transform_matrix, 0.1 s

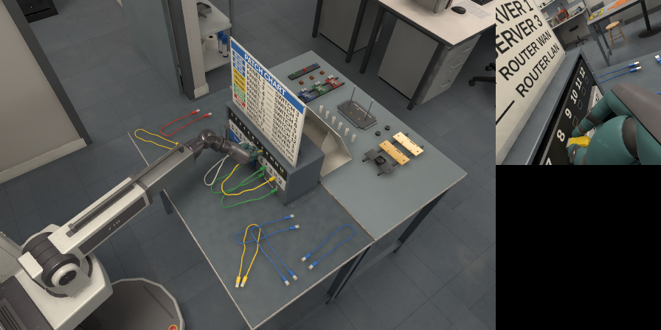R 878 -140 213, 88 -22 -43, -30 -95 -12, 0, tips 12 43 120, 15 64 123, 7 33 70, -8 29 64, -17 31 57. Base. Camera 138 -742 1400, 44 40 -80, 67 -74 0
matrix: 0.383 -0.295 0.875 0.878 -0.230 -0.948 -0.219 -0.140 0.895 -0.117 -0.431 0.213; gripper: 0.000; thumb: 0.012 0.043 0.120; index: 0.015 0.064 0.123; middle: 0.007 0.033 0.070; ring: -0.008 0.029 0.064; little: -0.017 0.031 0.057
base: 0.000 0.000 0.000

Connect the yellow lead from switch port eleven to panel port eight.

matrix: 0.414 -0.248 0.876 0.876 -0.126 -0.969 -0.214 -0.143 0.902 -0.022 -0.432 0.210; thumb: 0.023 0.081 0.093; index: 0.026 0.016 0.096; middle: 0.007 0.032 0.070; ring: -0.008 0.028 0.063
